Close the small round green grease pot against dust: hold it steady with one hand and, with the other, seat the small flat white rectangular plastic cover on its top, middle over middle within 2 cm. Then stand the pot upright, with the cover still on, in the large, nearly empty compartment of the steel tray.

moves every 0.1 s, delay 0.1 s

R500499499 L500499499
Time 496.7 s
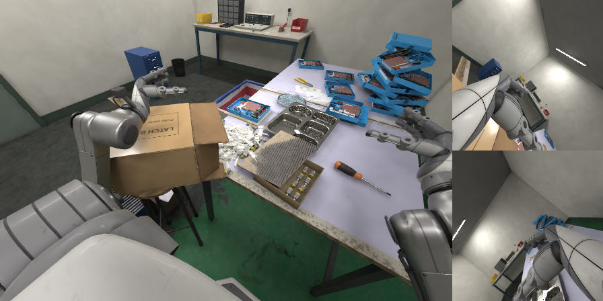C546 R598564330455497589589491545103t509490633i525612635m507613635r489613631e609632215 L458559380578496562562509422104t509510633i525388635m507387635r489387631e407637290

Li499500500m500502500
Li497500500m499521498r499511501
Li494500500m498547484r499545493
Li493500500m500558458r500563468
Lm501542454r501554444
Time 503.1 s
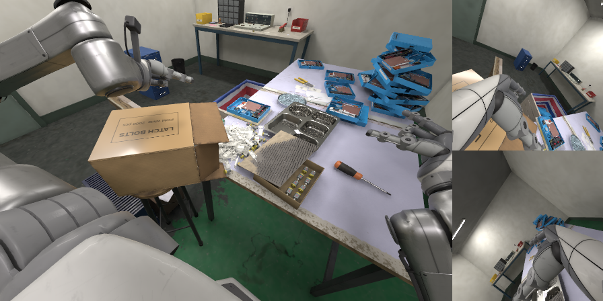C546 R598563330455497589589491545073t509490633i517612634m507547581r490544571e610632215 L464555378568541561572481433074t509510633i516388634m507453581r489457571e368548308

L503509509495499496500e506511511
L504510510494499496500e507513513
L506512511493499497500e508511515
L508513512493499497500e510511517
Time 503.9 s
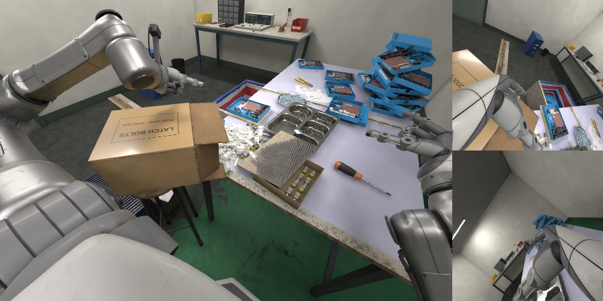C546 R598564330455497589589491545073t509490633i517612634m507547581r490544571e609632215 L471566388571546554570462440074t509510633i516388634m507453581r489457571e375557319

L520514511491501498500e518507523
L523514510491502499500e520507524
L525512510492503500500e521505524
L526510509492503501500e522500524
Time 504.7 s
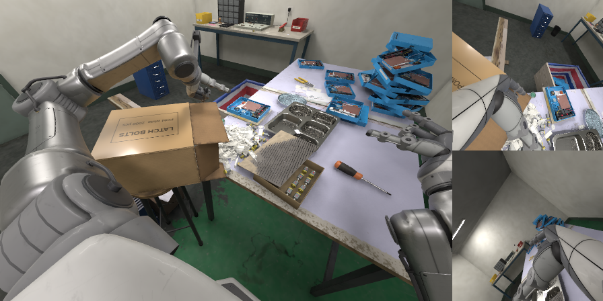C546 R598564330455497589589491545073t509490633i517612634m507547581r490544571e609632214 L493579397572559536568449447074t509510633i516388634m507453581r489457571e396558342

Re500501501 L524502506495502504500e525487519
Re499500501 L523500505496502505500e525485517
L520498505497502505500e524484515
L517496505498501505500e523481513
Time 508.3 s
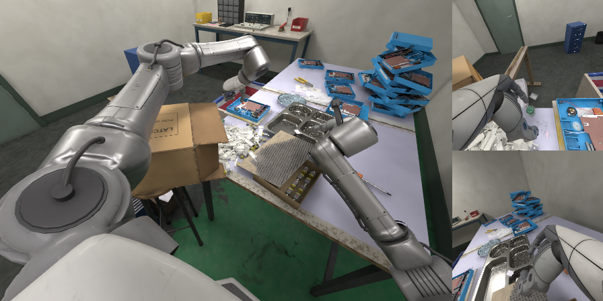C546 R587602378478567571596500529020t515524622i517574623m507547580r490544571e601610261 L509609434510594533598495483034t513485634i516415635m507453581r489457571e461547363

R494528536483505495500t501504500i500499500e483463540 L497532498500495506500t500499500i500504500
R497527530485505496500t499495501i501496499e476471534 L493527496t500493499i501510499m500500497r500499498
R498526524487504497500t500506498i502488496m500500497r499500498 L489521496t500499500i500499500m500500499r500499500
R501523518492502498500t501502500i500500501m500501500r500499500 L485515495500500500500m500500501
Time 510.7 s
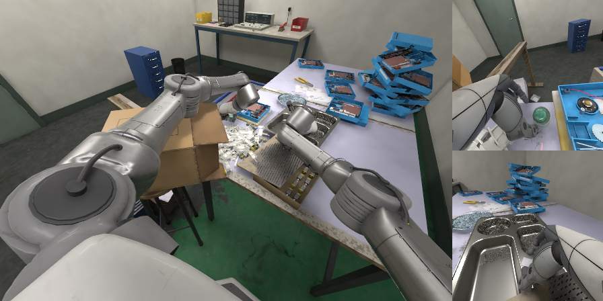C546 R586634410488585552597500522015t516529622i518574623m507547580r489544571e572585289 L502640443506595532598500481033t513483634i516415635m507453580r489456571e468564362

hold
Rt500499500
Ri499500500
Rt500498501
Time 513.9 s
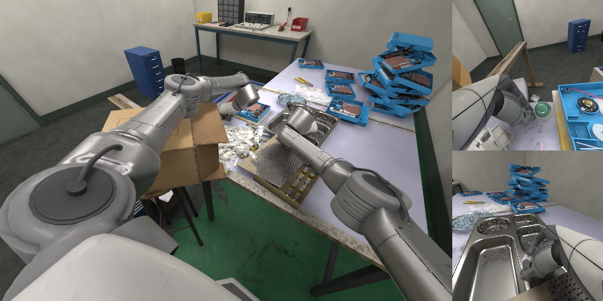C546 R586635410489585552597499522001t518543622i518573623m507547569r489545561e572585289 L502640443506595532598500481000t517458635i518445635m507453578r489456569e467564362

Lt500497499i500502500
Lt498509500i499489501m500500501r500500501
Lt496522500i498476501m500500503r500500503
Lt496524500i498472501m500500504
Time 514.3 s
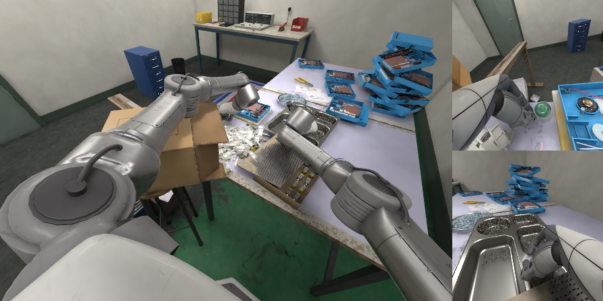C546 R586635410489585552597499522001t518543622i518573623m507548568r489546560e572585289 L502640443506595532598500481005t516465635i517436636m507453578r489456569e467564362

Li499480499
Lt499508499m500500501
hold
hold
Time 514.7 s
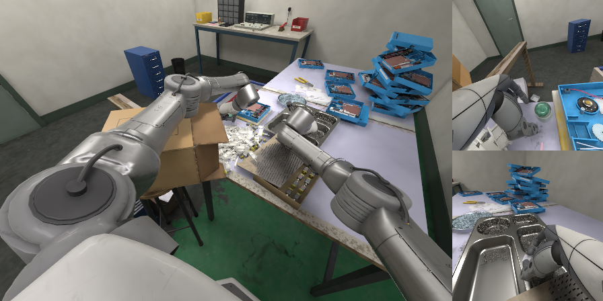C546 R586635410489585552597499522001t518543622i518573623m507548568r489546560e572585289 L502640443506595532598500481032t513482634i516416636m507453580r489456571e467564362

hold
hold
L502498499500503500500
L504498501500507500500
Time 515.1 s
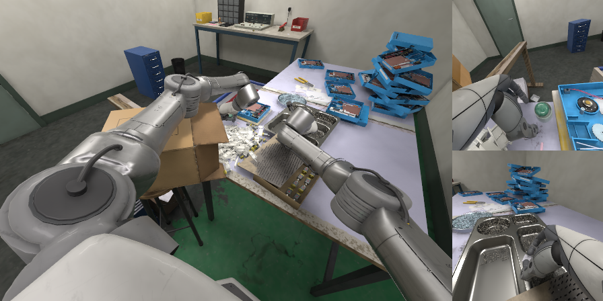C546 R586635410489585552597499522001t518543622i518573623m507548568r489546560e572585289 L502640443506595532598500480032t513483634i516416636m507453580r489456571e467564362

L505498504500511500500
L504498506500512500500
L504498508500510499500
L504498508500507499500
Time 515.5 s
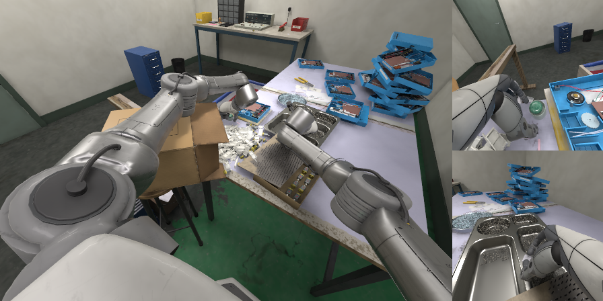C546 R586634410489585552597499522001t518543622i518573623m507548568r489546560e572585289 L504640446512595530593500464032t513483634i516416636m507453580r489456571e465563362

L504498507501504500500
L503498506
L502499503
hold
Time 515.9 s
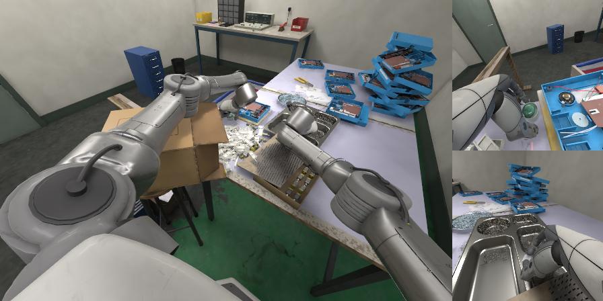C546 R586635410489585552597499522001t518543622i518573623m507548568r489546560e572585289 L506640449513595530592500461032t513483634i516416636m507453580r489456571e468564362

L500498499
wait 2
Lt501496500i500504500
Lt501495500i500505500
Li500505500
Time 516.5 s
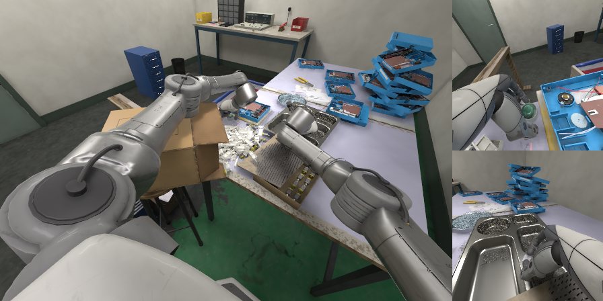C546 R586635410489585552597499522001t518543622i518573623m507548568r489546560e572585289 L506640450513594530592500461030t513481634i516418636m507453580r489456571e468564362

Lt501497501i500505500
Lt500497501i500505500
Lt501497500i500506500
Lt501495500i500506500
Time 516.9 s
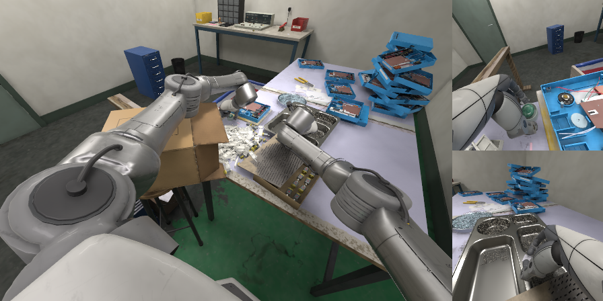C546 R586635410489585552597499522001t518543622i518573623m507548568r489546560e572585289 L506640450513594530592500461022t514477635i516423636m507453580r489456571e468564362

Lt500498500i500502500
Lt500494499i500505499m500500499
Lt501490498i501509498m500500497r500500497
Lt501487497i501512497m500500496
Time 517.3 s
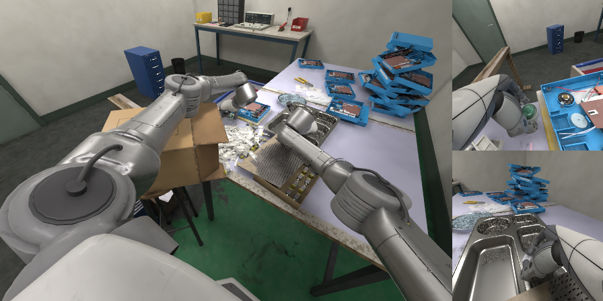C546 R586635410489585552597499522001t518543622i518573623m507548568r489546560e572585289 L506640450513594530592500461020t514475635i516425636m507453580r489456571e468564362

Lt501488497r500500497
Lt501487497i502513497m500500497r500500497
Lt501487497m500500497r500500497
Lt501487498m500500497r500499497
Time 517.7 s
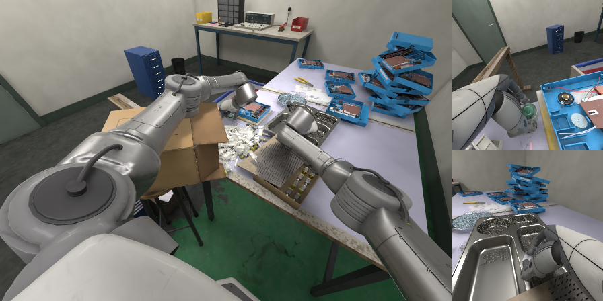C546 R586635410489585552597499522001t518543622i518573623m507548568r489546560e572585289 L506640450513594530592500461019t514474634i516425636m507453575r489456566e468564362

Lt501487498m500500497r500499497
Lt501487498m500500497r500499497
R499498497 L500494498t501487497m500500497r500499497
R499494497 L500487498t501487497m500500497
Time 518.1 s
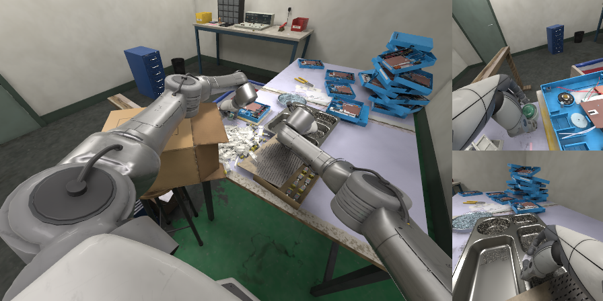C546 R586634410489585552597499522001t518543622i518573623m507548568r489546560e572584289 L506639449513594530592500461019t514474634i517425636m507453571r489455563e467563362

R500488496t501506497i501494498m500501499r500501500e507492501 L500478498t501487497m500499497r500499498
R500483496500498500500t501504499i500496499e515488501 L500470498t501487497
R501482497500494500500t501503499m500500501r500500502e519487498 L500467498500503500500t501487497m500499499
R501484497500489501500i500497499m500499503e525488496 L501467498499510500500t501487497m500499499
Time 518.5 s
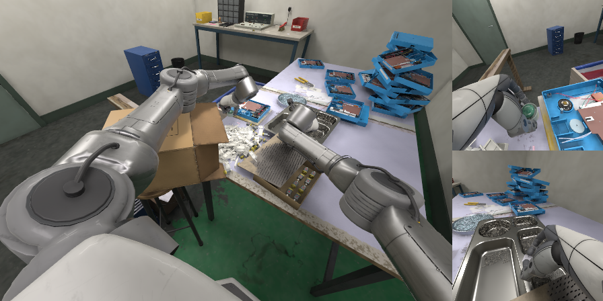C546 R586630410488585552597499523001t518543622i518573623m507549568r489547560e577582288 L506631449513594530592500461019t514474634i517425636m507452568r489454560e465559363

R501485497501487502500i501496499r500499502 L504473494499515500500t501487497
R500485496501486502500t501504498i501495498 L510480488500517500500t501487497
R498485495501485501500t501505498i501494498m500500499 L515487484500517500500t501488497
R496486494501485501500t501506498i501493498r500501499 L517493482500518499500t501488498
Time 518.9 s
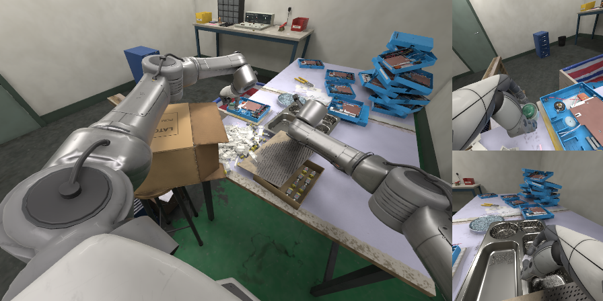C546 R585624410478584550592500540001t518543622i518573623m507548570r489546562e589578285 L508620447518595527582500443020t514474634i517425636m507451567r489454560e456551363

R494488493501486502500t501507497m500501498r500501498 L518497480500518499500t501487498
R493489493501486502500i501492497 L518499479500518500500t501487498
R492490492501485501500t501508497 L519500480500518500500t501487497
R492491492501485501500 L519500481499517499500t501487497i501513497
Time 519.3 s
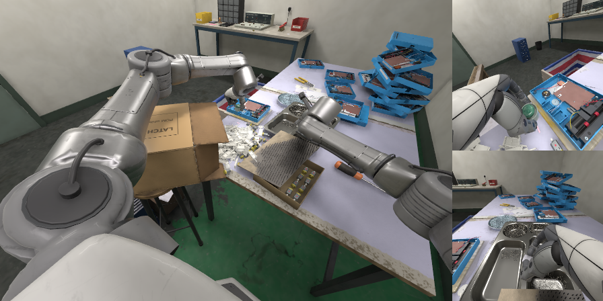C546 R582619407467583545581501559001t518543622i518573624m507549568r489547561e598576281 L516619439525595521564500423020t514474635i517425636m507451567r489454560e449549363

R491492492501486501500 L519500480499517499500t501487497
R491493491501486502500 L518499481500518500500t501487497
R490494491501486502500t501507497m500500499 L519499481500518500500t501487497
R491494491501486501500 L519499480500518499500t501487497
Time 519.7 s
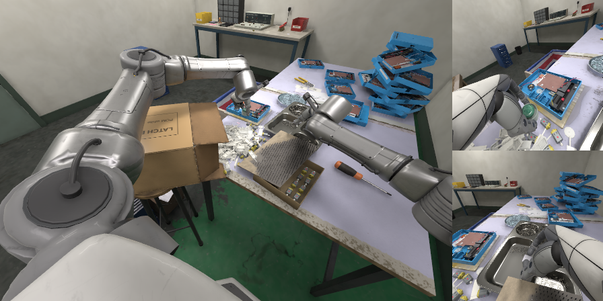C546 R577616404455582536564501577001t518543623i518573623m507549568r489547560e606575278 L526619430530595513538500408020t514474634i516425636m507451567r489454560e444548362

R491494491501486501500 L519500480500518499500t501487497
R490493491501486501500 L519500481500518500500t501487497
R490493492501486501500t501508497 L519500481500518500500t501487497
R490494492501486501500 L519499481500517499500t501487497
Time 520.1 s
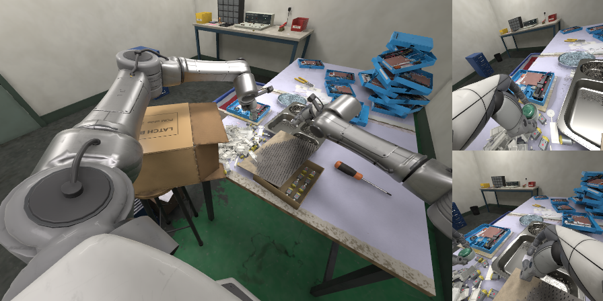C546 R572614400448581528546500589001t518543623i518573623m507549567r489547560e609572276 L535620421532595504512500401020t514474634i516425636m507451567r489454560e442549362

R492495493500489501500 L519499481500517499500t501487497
R496497495500494501500 L519500482499518500500t501487497
R500498497t501507497 L520500482499518500500t501487498
Rt501504498i501495498m500500501 L522499483500518499500t501487498
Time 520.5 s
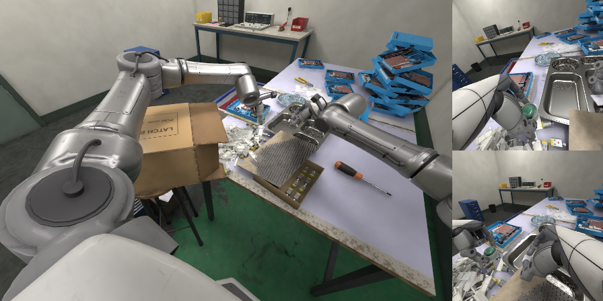C546 R569612398444580521534500594001t518543623i518573623m507549567r489547560e610570276 L543620413532595495485500401020t514474634i516425636m507451567r489454560e443550362

Rt501503499i500496499m500499502r500499501 L524499484500515499500t501487497
Rm500499503r500499502 L527499484500511499500t501487497
Rm500499503r500499503 L529498485500506499500t501487497
L529498487t500487497
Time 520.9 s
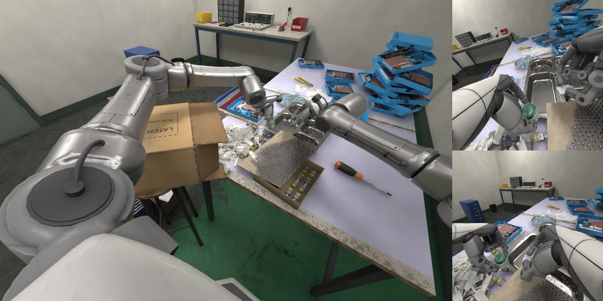C546 R570612398444580521534500594001t518543623i518572624m507548570r489546562e610570276 L554620406531594489465500406020t514474634i516425636m507451567r489454560e449552363

L521499490500501500500t500487497
L509499495t500487497
Lt500487497
Lt500487497
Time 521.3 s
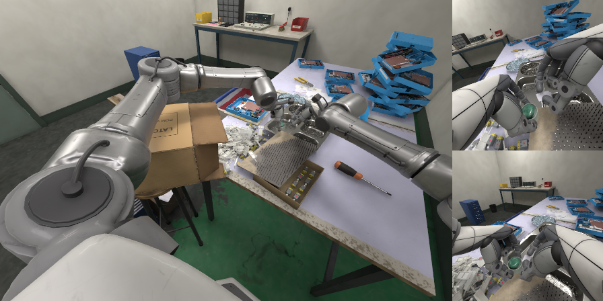C546 R569612398444580521534500594001t518543623i518572624m507548571r489545563e609570276 L561620404530594488464500407020t514474634i516425636m507451567r489454560e454553363

Lt500487497
R500499498 Lt500487497
Lt500487497
R500499497 Lt500488497
R500498496 Lt500488497
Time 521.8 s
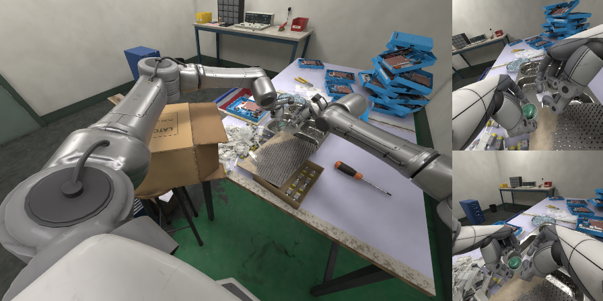C546 R569612398444580521534500594001t518543623i518572624m507548571r489545563e609570276 L561620404531594488464500407020t514474634i516425636m507451567r489454560e454553363

Lt500487498
Lt500487498
Lt500487498
R499500499 Lt500487497
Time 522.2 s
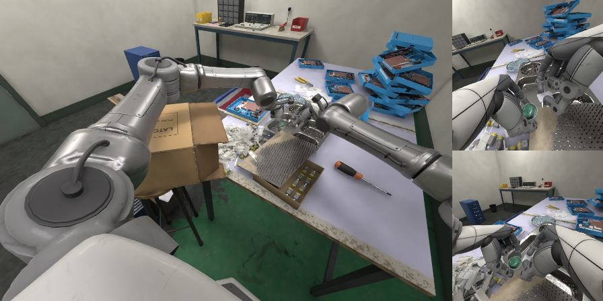C546 R569612398444580521534500594001t518543623i518572624m507548571r489545563e610570276 L561620404531594488464500407020t514475635i516426636m507451567r489454560e454553363

R493501502 Lt500487497
R485502505 Lt500487497
R482503506 Lt500487497
R484505505 Lt500487497
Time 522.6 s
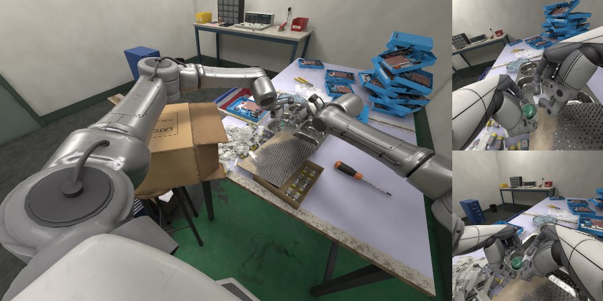C546 R565613400443580521534500594001t518543623i518572624m507548571r489545563e606571278 L561620404531594488464500407020t514474634i516426636m507451567r489454560e454553363

R490506502 Lt500487497
R496507500 Lt500487497
R498505499 Lt500487497
R499503498 Lt499487497
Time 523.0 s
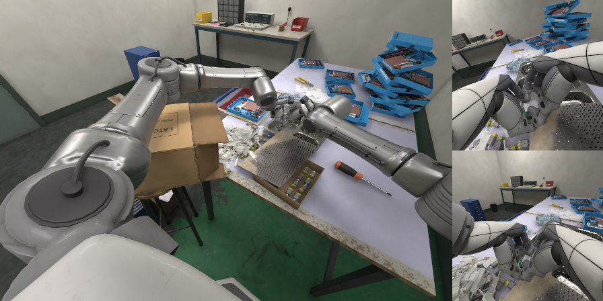C546 R562616402444580521534500594001t518543623i518572624m507548571r489545563e603573280 L561620404531594488464500407020t514474634i516426636m507451567r489454560e454553363

R500501498 Lt499487497
Lt499487497
Lt499487497
Lt499487497
Rt501503499m500500501 Lt499487497
Rt500501500i500499500 Lt499487497
Rt500499500i500501500m500500499 Lt499487497
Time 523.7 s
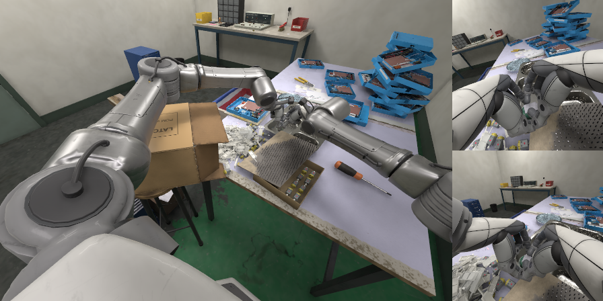C546 R561617402444580521534500594001t518543623i518572624m507548572r489545563e603573280 L561620404531594488464500407020t514474634i516426636m507451567r489454560e454553363

Rm500500499 Lt499487497
Rt500498500i500502500 Lt499487497
Rt499494500i499504500m500499504r500499503 Lt499487497
Rt498488500i499506500m500500506r500499505 Lt499487497
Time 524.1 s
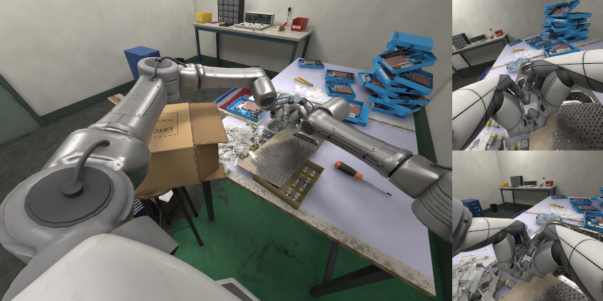C546 R561617402444580521534500594004t518541623i517575624m507547572r489545564e603573280 L561620404531594488464500407020t514474634i516426636m507451567r489454560e454553363

Rt498488500i499504500m500500506r500499505 Lt499487497
Ri500502500m500500505r500499504 Lt499488497
Rt499495500r500499503 Lt499487497
Rm500500502 Lt498491498i501510498
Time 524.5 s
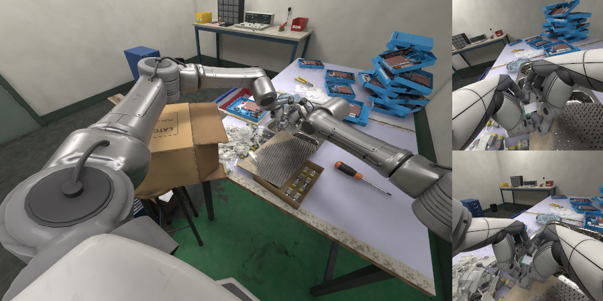C546 R562617402444580521534500594015t516531622i517578624m507547579r489543570e603573280 L561620404531594488464500407020t514475634i516426636m507451567r489454560e454553363

R502493497t500497499m500500501 Lt498494499i501507499m500500501r500500501
R507487495i500502500e505490500 Lt498493499m500501503r500501502
R515484492i500501500 Lt498493499r500501503
R524482489t500501500i500499500 Lt498492499m500501503
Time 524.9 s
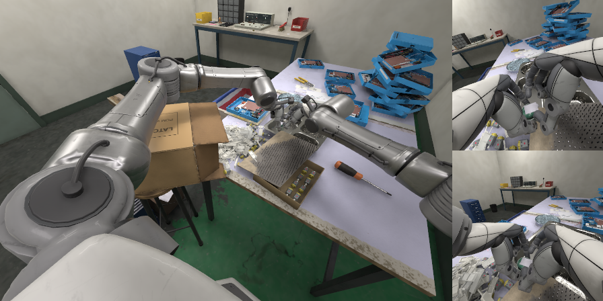C546 R565613400444580521534500594019t516528622i517579624m507547580r489543571e606570278 L561620404531594488464500407021t514476634i516426636m507452570r489455562e454553363

R532480484i500497500 Lt498492498
R536480478i500497500 Lt498492498i501507498
R537481474i500497500 Lt498492498i501508498
R535482473i500497500e526489479 Lt498492499
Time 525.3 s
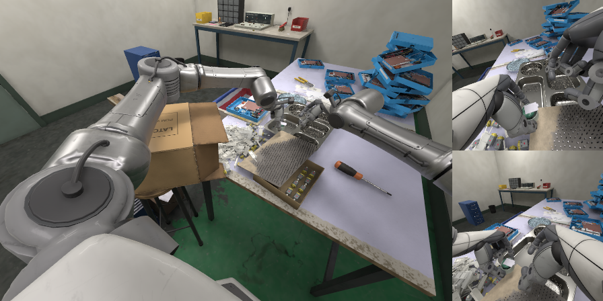C546 R578606394444580521535499594016t516529622i517576624m507547580r489543571e615567272 L561620404531594488464500407020t514475634i517426636m507453571r489455563e454553363

R531484475i500497500e522488481 Lt499491499
R526486479i500497500 Lt499491498m500500499
R516491487 Lt499491498r500500499
Ri500499500 Lt499491498i501509498
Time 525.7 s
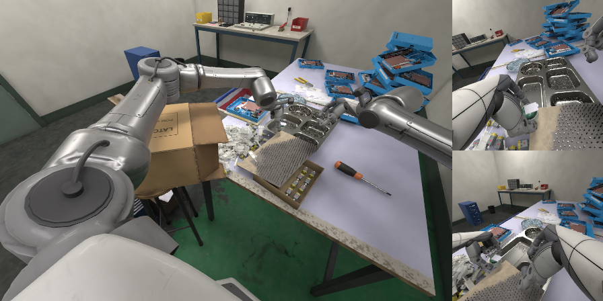C546 R590600385444580522535499594015t516529622i517573624m507547580r489543571e626563262 L561620404531594488464500407020t514475634i517426636m507453571r489455563e453553363

Lt498491498m500499499
Lt498490498r500499499
L501498499t498490498m500499499
L505499505t498490498i501510498m500500499r500499499
